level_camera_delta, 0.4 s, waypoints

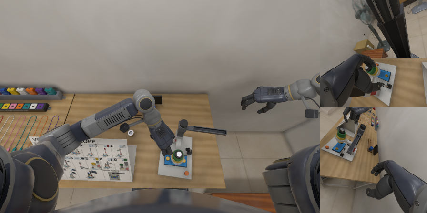R 407 553 302, 0 100 0, -93 0 36, 50, tips 16 14 125, 24 79 126, 6 79 126, -10 40 66, -21 39 60. L -1 616 157, -1 100 1, -60 -1 80, 52, tips 15 -14 124, 24 -80 125, 6 -81 125, -10 -40 66, -22 -39 60. Base. Head 0 60. Camera 853, 0 87 49, 100 0 0

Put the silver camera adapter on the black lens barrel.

R499499500500500500499t500500500i500500500r500500500l500500500 L499500500500500500501t500499500i500500500m500500500r499500500l500500500 B517562428 E500500
